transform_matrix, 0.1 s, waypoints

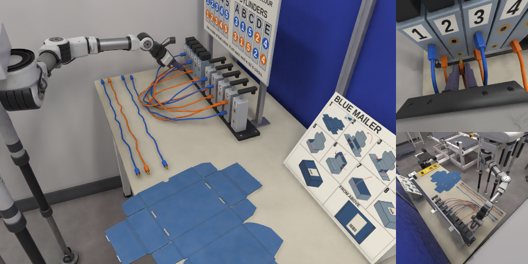R 850 429 64, 71 5 -70, 6 -100 -1, 14. Base. Camera 447 -968 847, 26 73 -63, 94 -33 0
matrix: 0.700 0.059 0.711 0.850 0.035 -0.998 0.049 0.429 0.713 -0.010 -0.701 0.064; gripper: 0.014
base: 0.000 0.000 0.000

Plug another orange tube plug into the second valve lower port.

matrix: 0.702 0.073 0.708 0.862 0.049 -0.997 0.054 0.429 0.710 -0.003 -0.704 0.065; gripper: 0.000
